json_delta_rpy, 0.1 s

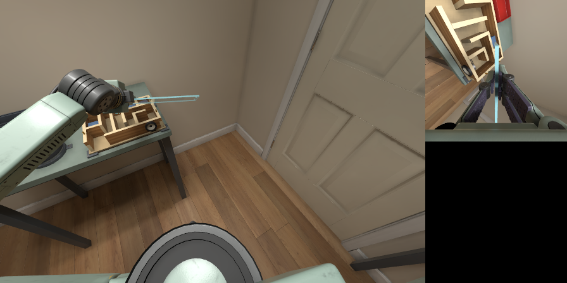R 775 149 203, 79 -2 -61, 60 -8 79, 5. Base. Head -14 49. Camera 232 -19 542, 64 -16 -75, -24 -97 0

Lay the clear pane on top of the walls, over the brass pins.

{"arm": {"position": {"x": 0.9, "y": 15.1, "z": -9.7}, "rotation": {"roll": 0.1, "pitch": -3.7, "yaw": 2.0}, "grip": 0.00}}
